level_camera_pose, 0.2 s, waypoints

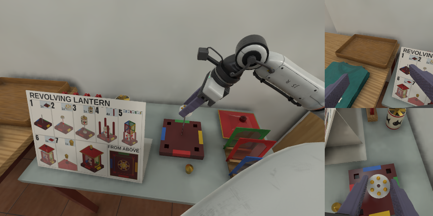R 85 356 367, -45 87 20, 41 0 91, 46. L -490 143 93, -27 53 80, 94 -4 35, 128. Base. Head -30 44. Camera 554, 0 69 72, 100 0 0
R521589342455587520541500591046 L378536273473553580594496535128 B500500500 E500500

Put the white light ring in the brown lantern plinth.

R521592342456587520541501591036 E501500
